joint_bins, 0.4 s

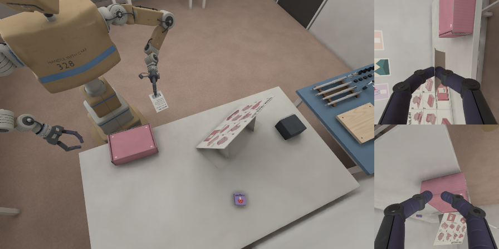R joints 91 66 -111 131 -36 -21 6, 370 -230 141, 41 42 -81, -71 70 0, 13, tips 0 -15 146, 0 14 147. L joints 28 73 -102 128 51 -6 44, 355 250 156, 84 -49 -23, -24 4 -97, 0, tips 0 3 145, 0 -7 146. Torso joints 521. Base. Camera 989 -52 1023, -36 32 -88, 63 77 2

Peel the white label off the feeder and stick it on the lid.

133 84 133 107 120 122 115 25 128 128 128 128 128 128 144 71 133 118 121 88 109 0 128 128 128 128 128 128 128 128 128 128
